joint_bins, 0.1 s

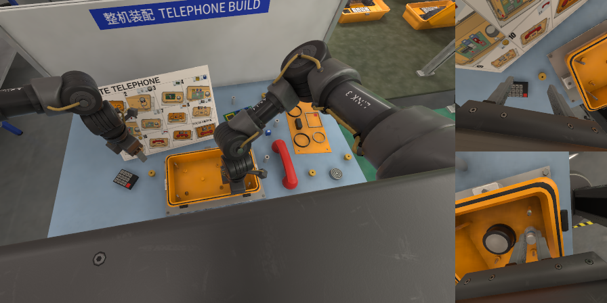R joints 74 2 -126 109 -60 -27 104, 320 -72 848, 0 0 -100, -100 0 0, 18. L joints 79 36 -105 103 -70 -14 111, 470 260 931, 0 0 -100, -70 -72 0, 70. Torso joints 884. Base. Camera 112 -11 1559, 44 -8 -89, -17 -99 0

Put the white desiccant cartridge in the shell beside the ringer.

128 128 128 128 128 128 128 80 128 128 128 128 128 128 128 162 128 128 128 128
